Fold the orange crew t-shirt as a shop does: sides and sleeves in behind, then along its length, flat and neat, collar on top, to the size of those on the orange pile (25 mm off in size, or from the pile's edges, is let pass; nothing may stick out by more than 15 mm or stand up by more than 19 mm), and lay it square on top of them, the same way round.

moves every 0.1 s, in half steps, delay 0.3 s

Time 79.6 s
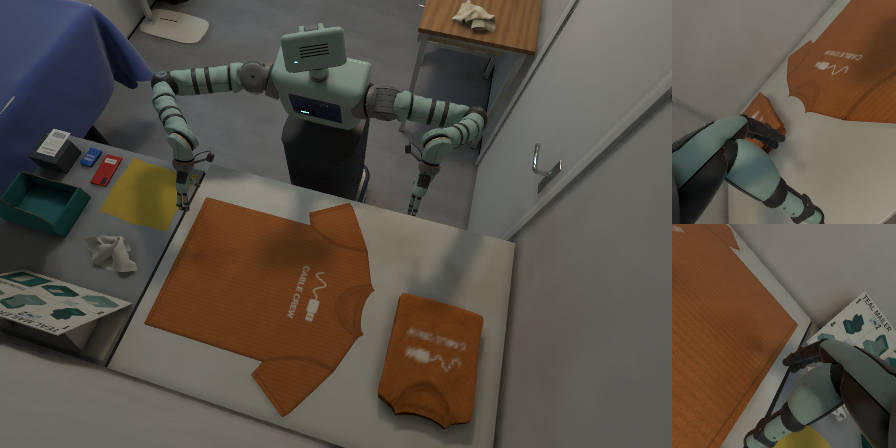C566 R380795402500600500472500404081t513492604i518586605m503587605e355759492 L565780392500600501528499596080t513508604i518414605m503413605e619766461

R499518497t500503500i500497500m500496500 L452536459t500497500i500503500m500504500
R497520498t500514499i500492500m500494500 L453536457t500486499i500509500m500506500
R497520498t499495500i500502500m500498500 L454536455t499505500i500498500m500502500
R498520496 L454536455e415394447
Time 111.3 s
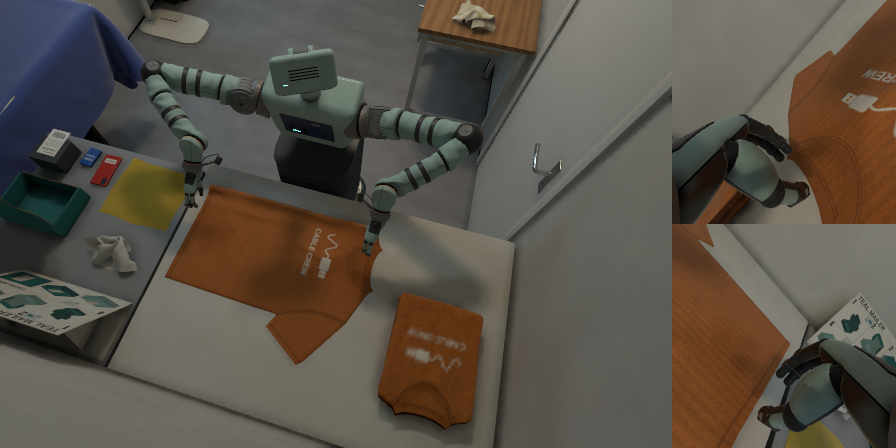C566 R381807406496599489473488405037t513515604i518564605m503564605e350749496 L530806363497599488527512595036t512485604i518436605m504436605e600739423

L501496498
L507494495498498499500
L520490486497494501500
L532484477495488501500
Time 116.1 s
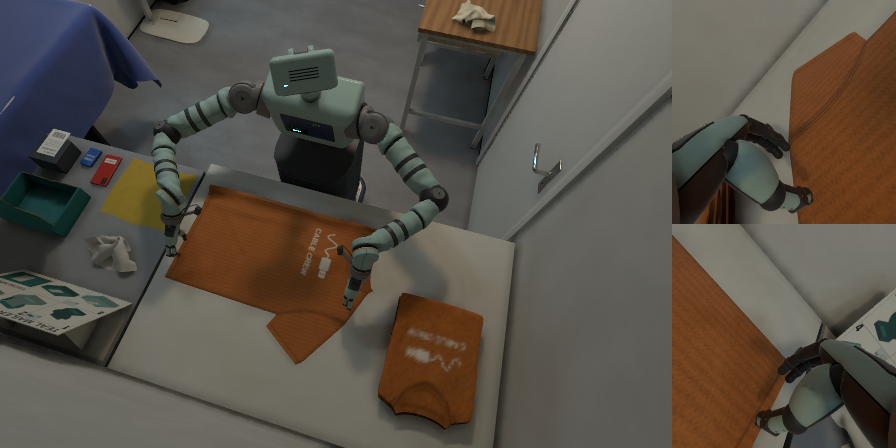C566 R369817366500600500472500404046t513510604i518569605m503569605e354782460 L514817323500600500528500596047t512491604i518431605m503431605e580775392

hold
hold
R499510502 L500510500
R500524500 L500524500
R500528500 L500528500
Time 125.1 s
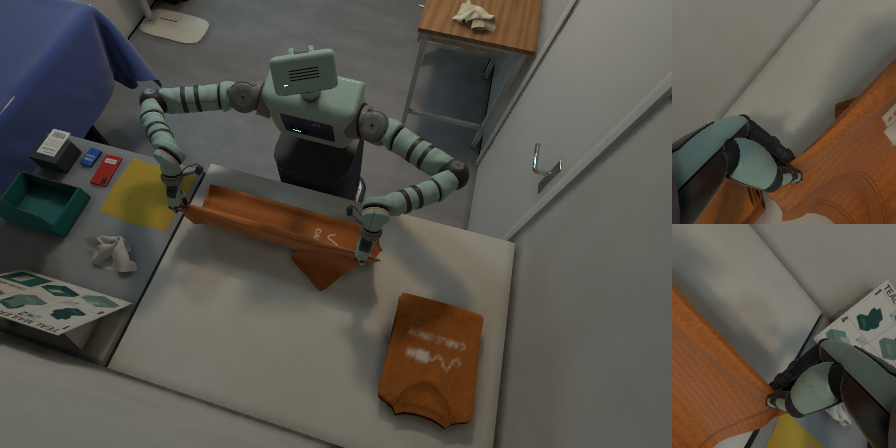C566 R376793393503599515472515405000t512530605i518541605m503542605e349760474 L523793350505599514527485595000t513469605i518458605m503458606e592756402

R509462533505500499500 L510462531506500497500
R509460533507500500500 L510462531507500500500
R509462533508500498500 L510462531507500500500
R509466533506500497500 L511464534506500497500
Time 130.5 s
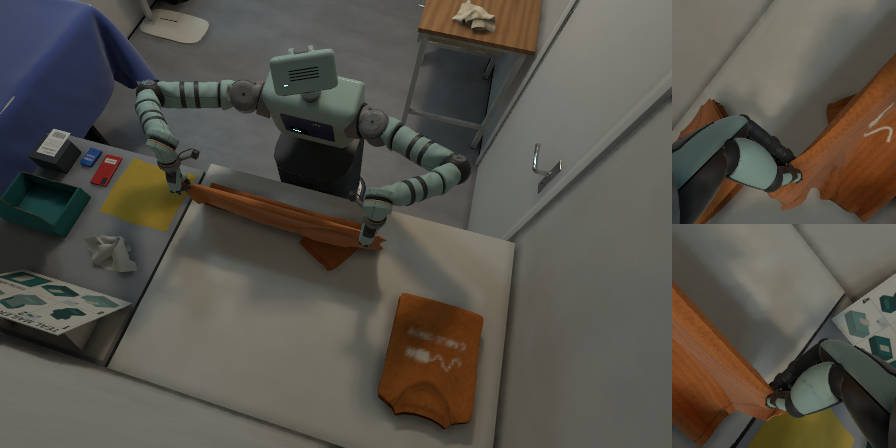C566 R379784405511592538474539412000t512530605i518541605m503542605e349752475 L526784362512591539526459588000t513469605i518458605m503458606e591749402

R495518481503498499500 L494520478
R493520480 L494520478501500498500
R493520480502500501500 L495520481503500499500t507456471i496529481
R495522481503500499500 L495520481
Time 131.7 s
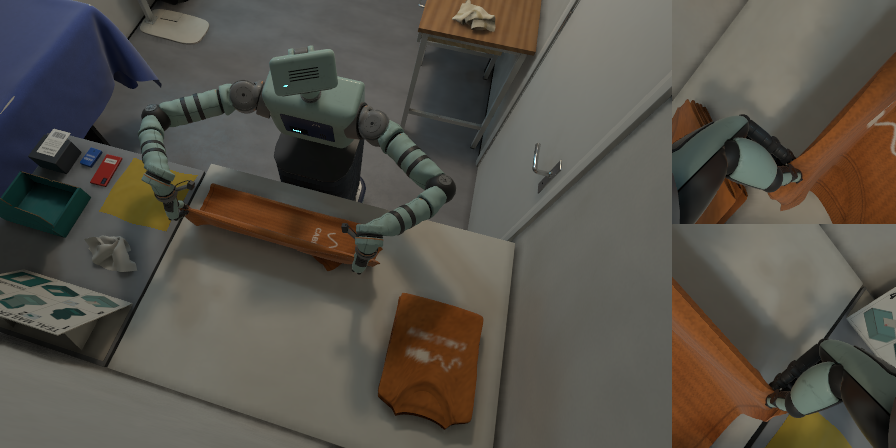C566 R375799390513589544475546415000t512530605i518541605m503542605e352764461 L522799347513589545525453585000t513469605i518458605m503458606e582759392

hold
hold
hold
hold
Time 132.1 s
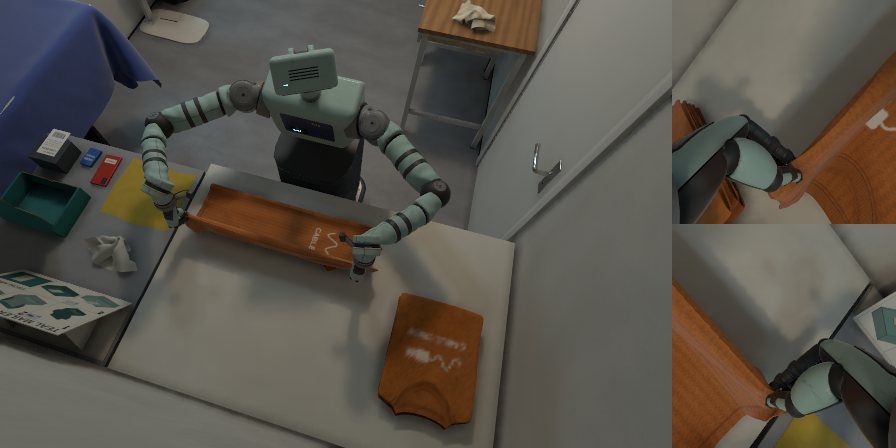C566 R374804386513588546476548416000t512530605i518541605m503542605e354768456 L521804343514587547524451584000t513469605i518458605m503458606e578762390

hold
hold
R502496501
hold
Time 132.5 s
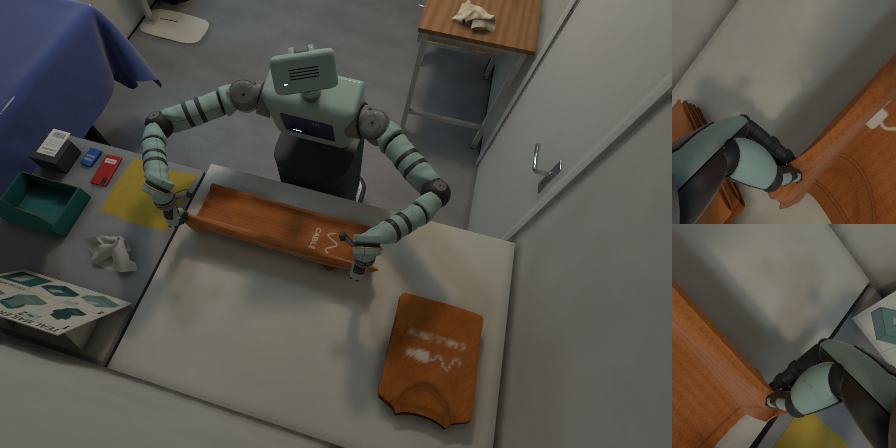C566 R374804387513588546476548416000t512530605i518541605m503542605e354768457 L521804343514587546525452584000t513469605i518458605m503458606e578762390

hold
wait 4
R502500508502500501500 L504500509
R504506516503502499500 L504506516
R506508517 L506508517502500501500
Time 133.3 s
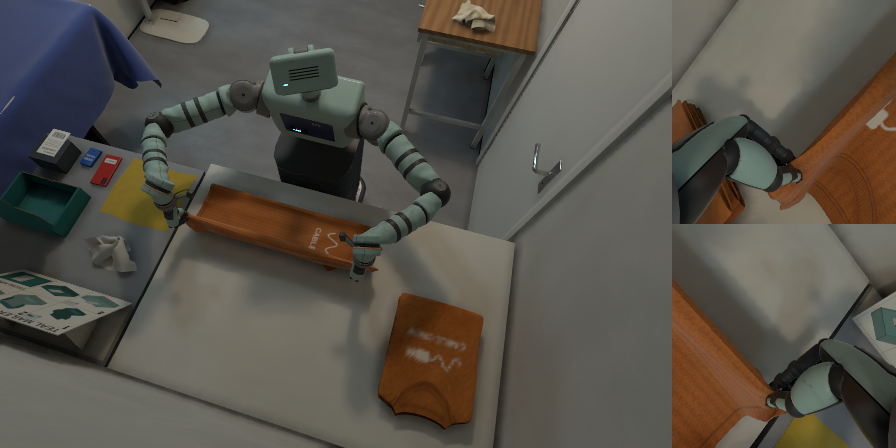C566 R374804386513588546476548416000t512530605i518541605m503542605e354768456 L521804343514587546524452584000t513469605i518458605m503458606e578762390

R506508517503500499500 L506508517
R504512516505500499500 L504512516503500499500
R502516513505500499500 L504516514505500499500
R500514500 L502514501
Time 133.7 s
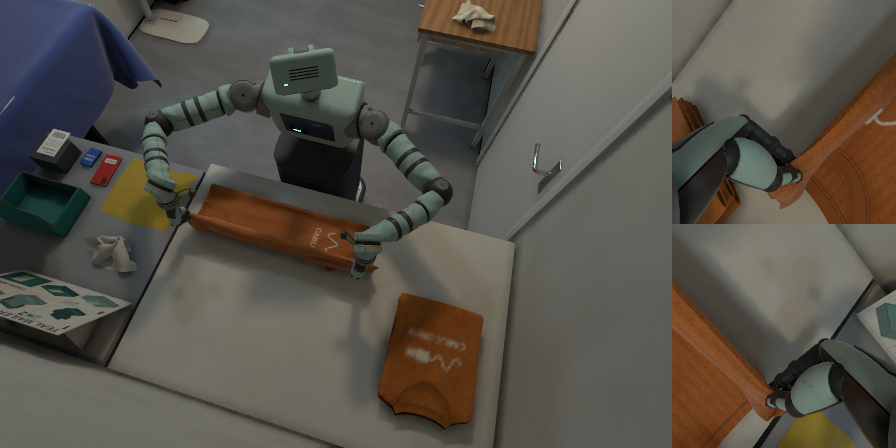C566 R375806389514587547475549416000t512530605i518541605m503542605e353768458 L522806346514587547525451584000t513469605i518458605m503458606e580763391

R497510489503500499500 L497510489503500499500
R495508485503500499500 L496510484503500499500
R496508484503500499500 L496510484503500499500
R496508484 L495508485503500499500
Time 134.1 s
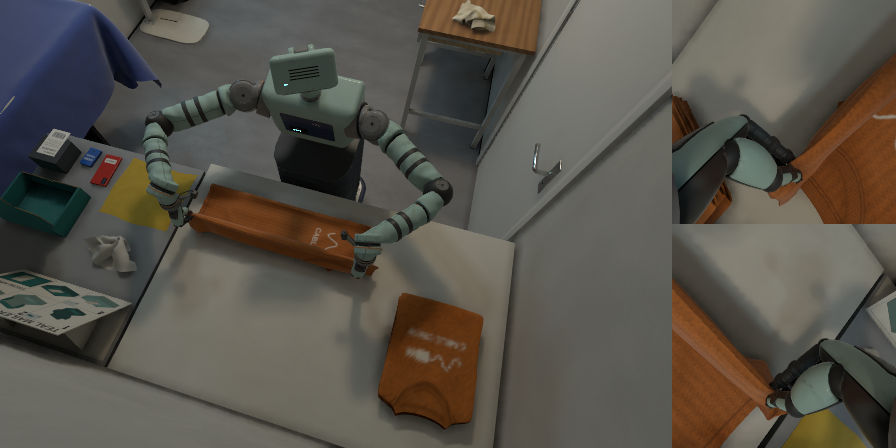C566 R375809390515586550476552418000t512530605i518541605m503542605e353769459 L522809347514586549524449582000t513469605i518458605m503458606e581764391

R497510485503500499500 L495508485
R495510485 L496508484501500498500
R496510484 L496510484
R496510484500500500500 L496510484503500499500
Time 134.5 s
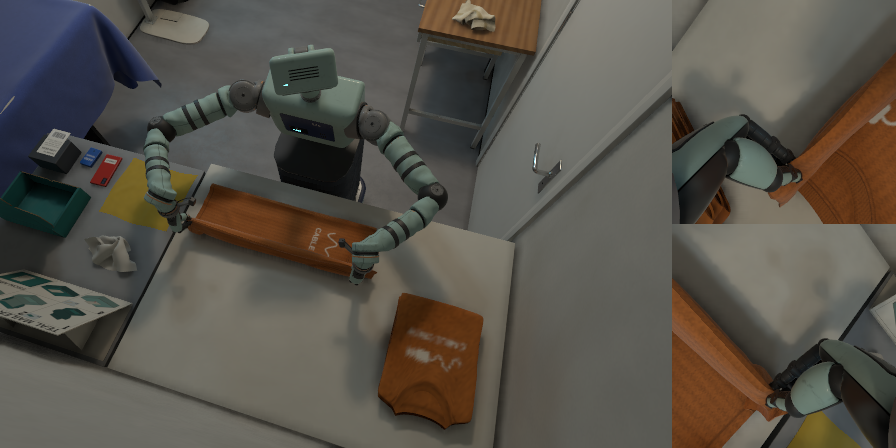C566 R374811386515584551476554419000t512530605i518541605m503542605e355771455 L521812344515584551524446581000t513469605i518458605m503458606e577766389

R496510484503500499500 L496510484
R494510483 L497510482
R497512482 L497512482501500498500
R497512482502500501500 L494512483503500499500
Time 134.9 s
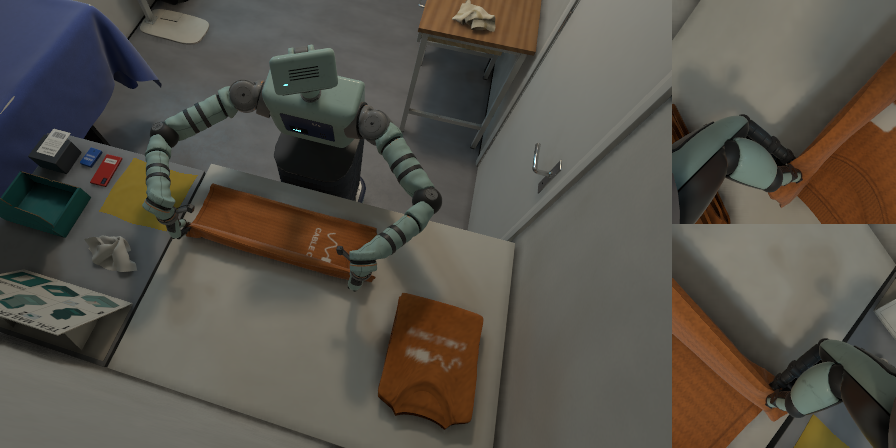C566 R373815382516583553476555420000t512530605i518541605m503542605e357773451 L520815339515583553523444580000t513469605i518458605m503458606e573768386

R494512483503500499500 L494512483
R494512483 L495514481501500498500
R495512481502500501500 L497512482501500498500
R497512482503500499500 L496512484503500499500
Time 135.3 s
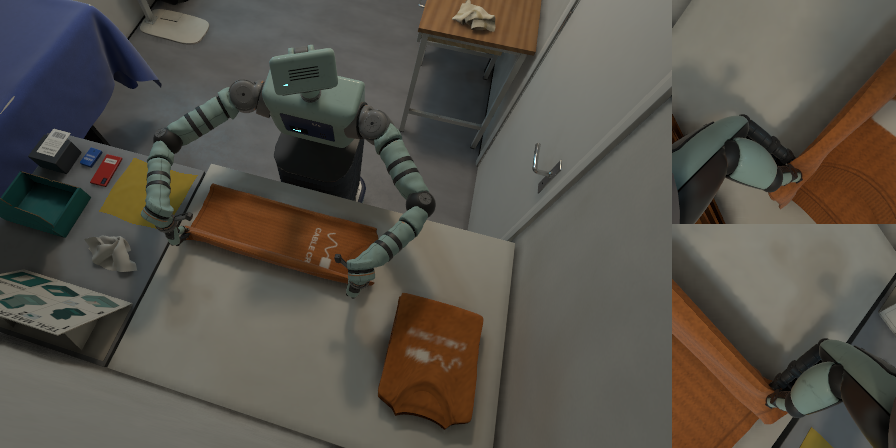C566 R372818377516582555476557421000t512530605i518541605m503542605e360775446 L518818335516582555523443579000t513469605i518458605m503458606e568770384

R496514484503498499500 L494514483
R496514484503498499500 L494514483503500499500
R497512485503500499500 L496512486m502515490
R498506492 L498506492
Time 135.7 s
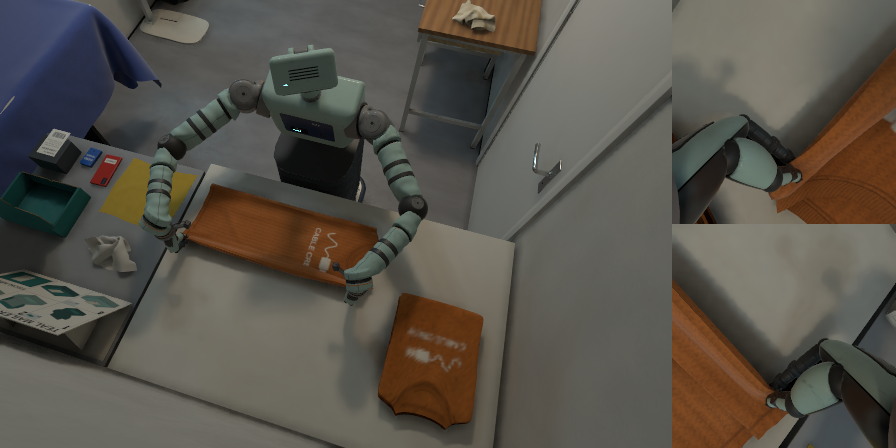C566 R370822373517581557477559423000t512530605i518541605m503542605e364777441 L517822330516581557523441577000t513469605i518458605m503458606e563772382

L500500500500500500500
R502496504499500502500
hold
R501496503
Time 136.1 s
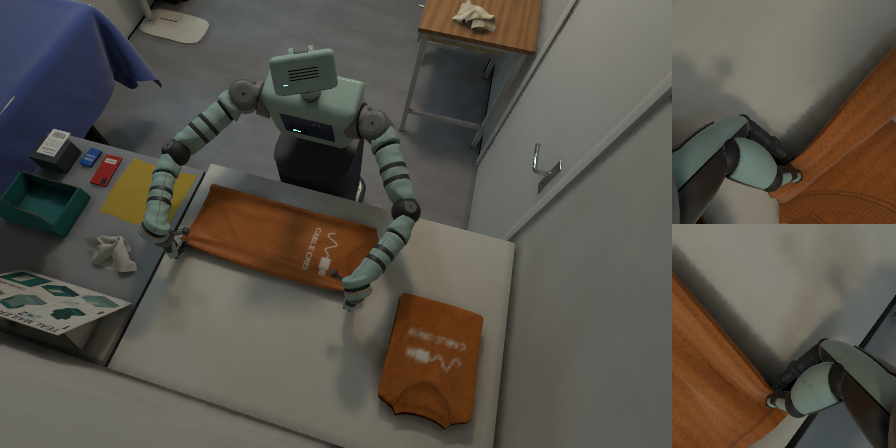C566 R369824370517579558478561424000t512530605i518541605m503542605e367778436 L516824327516580558523440577000t513469605i518458605m503458606e557774381

hold
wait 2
R500498500 L498498499
R498500496 L499498495
R499500495 L497500494499500497500
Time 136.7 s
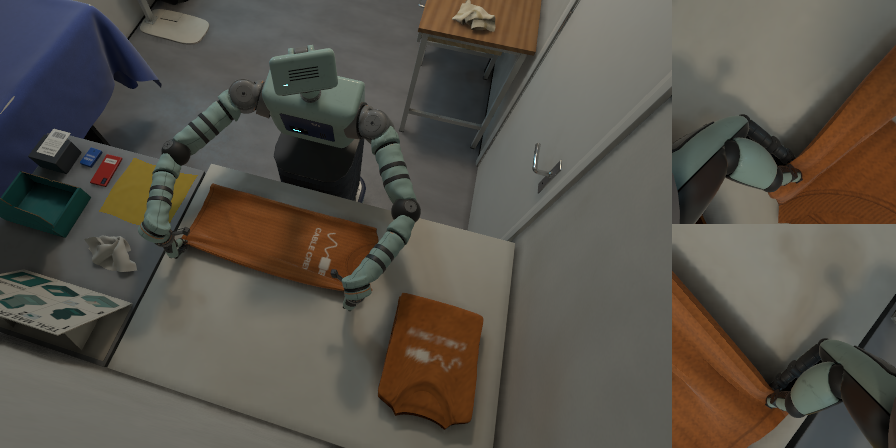C566 R369824370517580558477561424000t512530605i518541605m503542605e367778436 L516824327516580558523440577000t513469605i518458605m503458606e557774381

R499500495 L497500494
R498500496 L499500495
R499500497 L499500497
R499500497 L499500497
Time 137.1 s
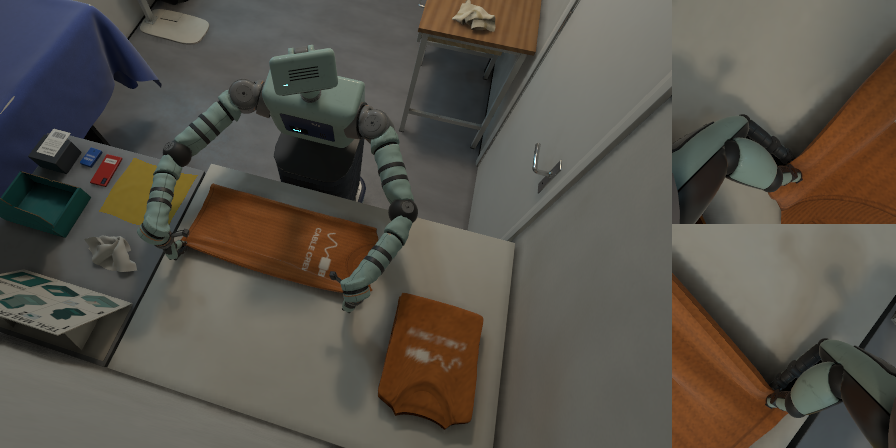C566 R369825368517579558477561424000t512530605i518541605m503542605e369778435 L516825325517580558522440577000t513469605i518458605m503458606e555774380

R499500497 L499500497
hold
hold
hold
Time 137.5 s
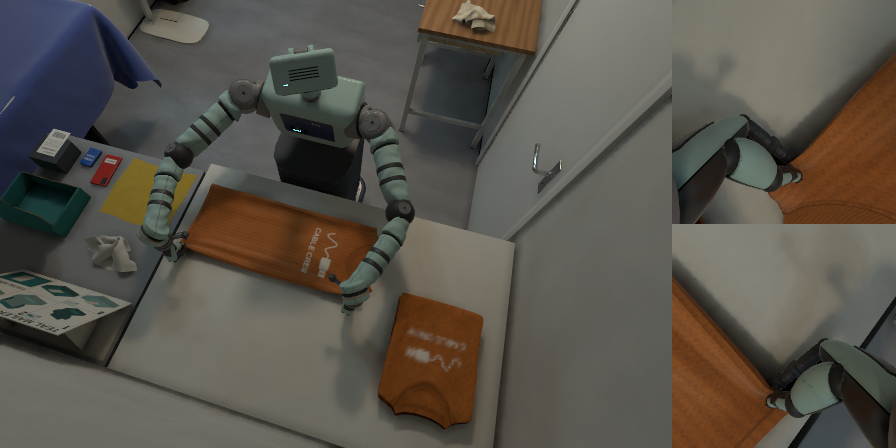C566 R368826367517579558477561424000t512530605i518541605m503542605e370778433 L515826324517580558522440577000t513469605i518458605m503458606e553774379

R501494503 L501494503499500502500t507456472
R499494502498500499500t506538478i497477486m502490493 L502494501501500503500t505463478i497523486m501511493
R500494500t503517493i499497498m501502498 L502492501t502484492i499505496m501498497
R502492501t501495499i500514500m501514500 L499492502t500506499i500486501m500486500
R502490501499498502500t501488500i500518501m502515501 L500492500t500513500i500483500m499486500
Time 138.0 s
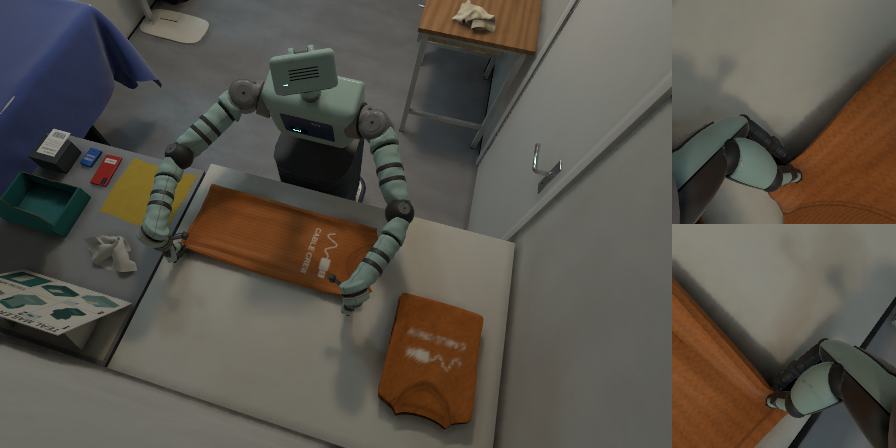C566 R368826367517580558477561424000t512530605i518541605m503542605e371778433 L515826323517580558522440577000t513469605i518458606m503458606e552775379

R500490500497498501500t500485500i500518498m502516500 L500492500497500501500t500516500i500483499m499484500
R500492500496500500500i500511499m501508500 L500490500495500501500t500511501i500491499m500492500
R499492497495500501500t500496500i500503499m500503500 L499492497495500501500t500504500i500497500m500497500
R499492495494500503500 L499492495492500502500t500500501i500501500
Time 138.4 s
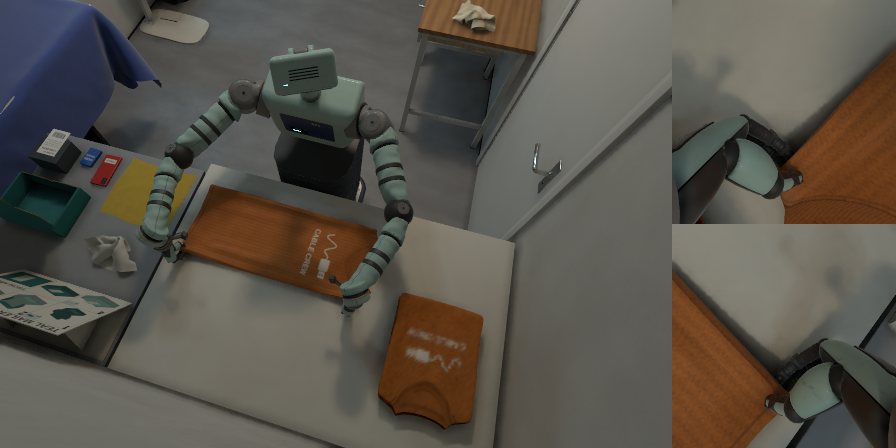C566 R368825366516580558478560423018t513525604i518555606m503555605e371778433 L515825323516580558522440577017t513475604i518445606m504445605e552774379

R498492492489500503500t500501500i500498500 L497490494489500503500t500499500
R498488492485500503500t500501500i500499501m500499500 L496488491486500504500t500499500i500501500
R496484491481500505500i500499501 L497484489483500506500
R497478489478500506500 L497478489478500506500
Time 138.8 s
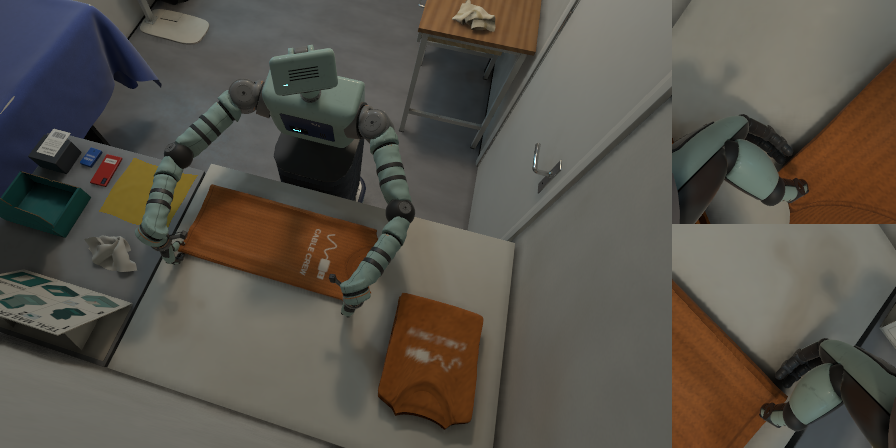C566 R368824364515583554477556420030t513518604i518561605m503560605e370777433 L515824321515583553523444580029t513482605i518440605m503440605e553774379

R497472489475500507500 L497472489475500507500
R500464493474502508500 L498464492474500508500
R499456497473502507500 L499456497473500507500
R501446505473500507500 L501448505473500507500
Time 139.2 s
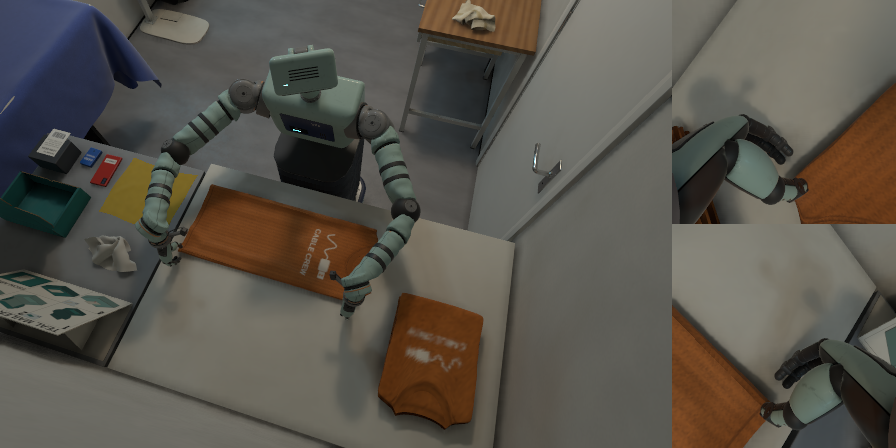C566 R367821361512590543476544414029t513519604i518560606m503560605e367778437 L514821318513589543525455586028t513481605i518440605m503440605e557773380

R503442515473500507500 L503440515472500509500
R506436526473500507500 L507436527473500510500
R511436534475500507500e473492547 L511436534477500508500
R508460526485500503500 L507458525486500504500
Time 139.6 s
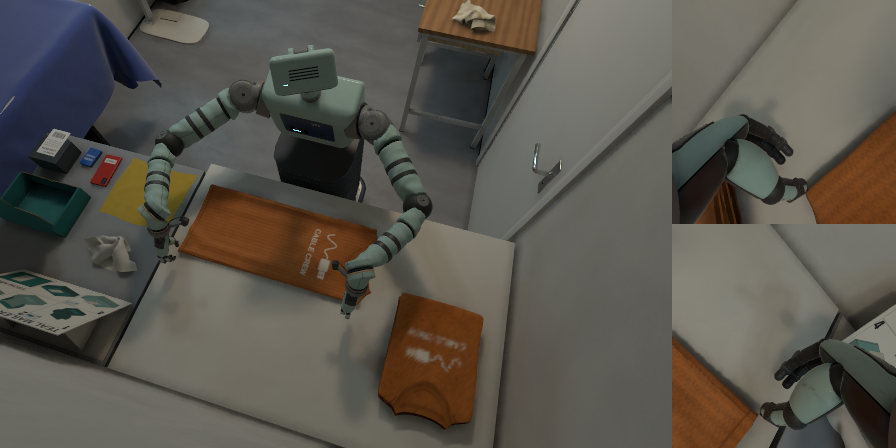C566 R366811360506598521473522406028t513519604i518560606m503560605e361776444 L513811317507598521527478594028t513481605i518440605m503440605e566771383

R501486510
hold
hold
hold
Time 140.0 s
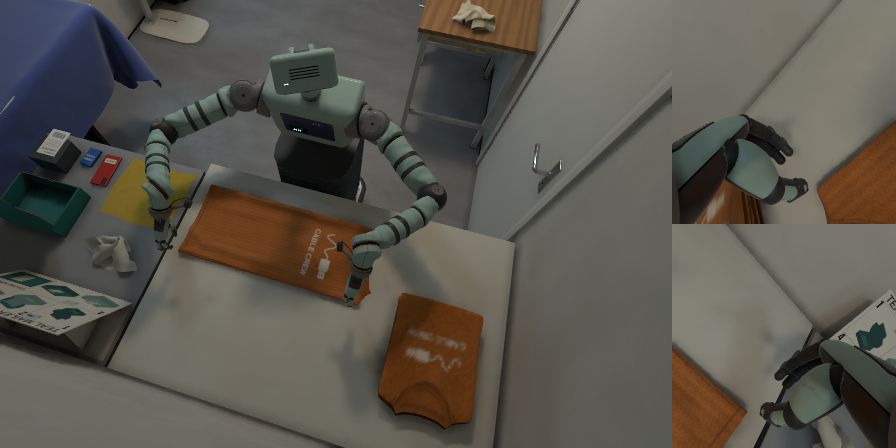C566 R368801365501600505472506404028t513519604i518560606m503560605e355774454 L515800322502600506528494596028t513481605i518440605m503440605e577767388

hold
R502494504 L502494504
hold
hold
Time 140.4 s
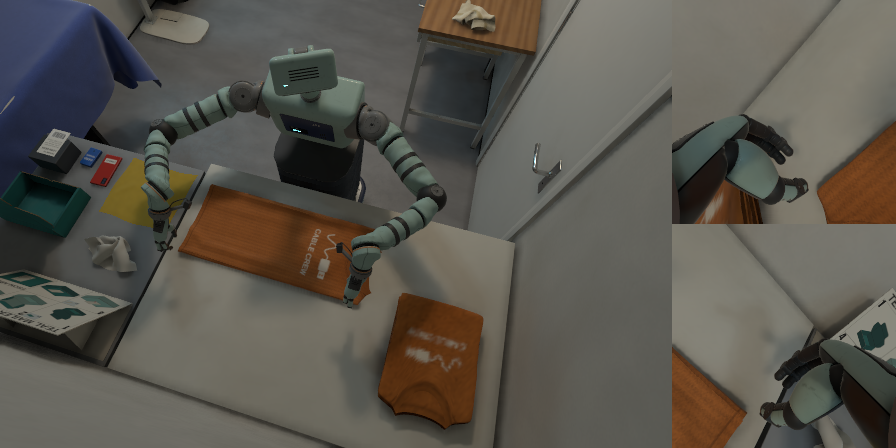C566 R368801364502600506472506404028t513519604i518560606m503560605e355774454 L514801321502600507528493596028t513481605i518440605m503440605e577767388

R499496502
hold
R501496503
L501496503 B500499502
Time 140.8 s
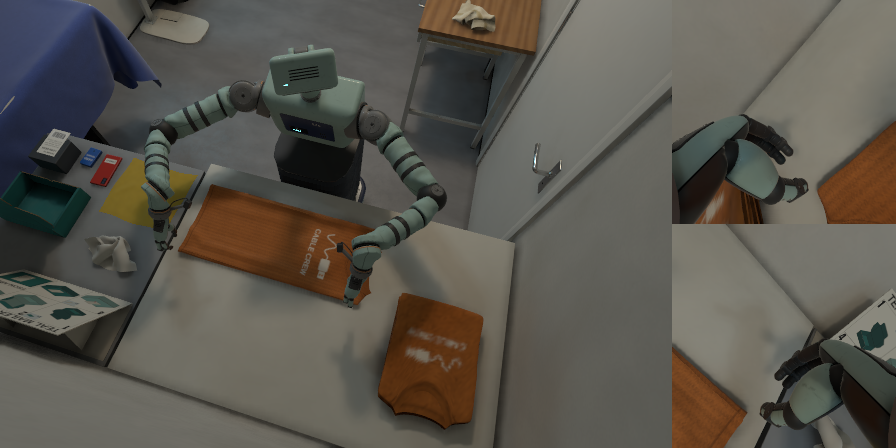C566 R368801364502600506472506404028t513519604i518560606m503560605e355774454 L514801321502600507528493596028t513481605i518440605m503440605e577767388

B498496508
B495492517
B492488527
B489483535
